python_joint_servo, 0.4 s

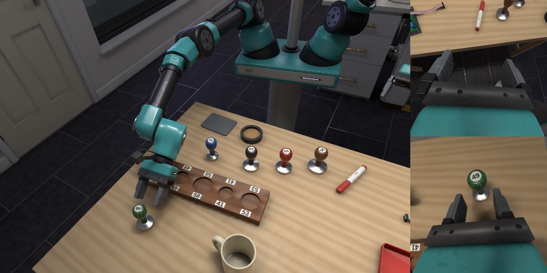R joints 5 75 34 139 -13 22, 994 -214 71, 86 -4 -52, -5 -100 0, 54. L joints 33 15 123 89 28 32, 480 403 157, 74 -30 -60, -43 -90 -8, 94. Camera 1308 152 716, -64 -33 -70, -38 92 -9
right.servo_j([0.079, 1.304, 0.591, 2.425, -0.226, 0.383])
right.gripper.move(0.054)
left.servo_j([0.582, 0.267, 2.151, 1.549, 0.489, 0.554])
left.gripper.move(0.094)

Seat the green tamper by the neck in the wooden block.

right.servo_j([0.101, 1.471, 0.331, 2.659, -0.294, 0.137])
right.gripper.move(0.034)
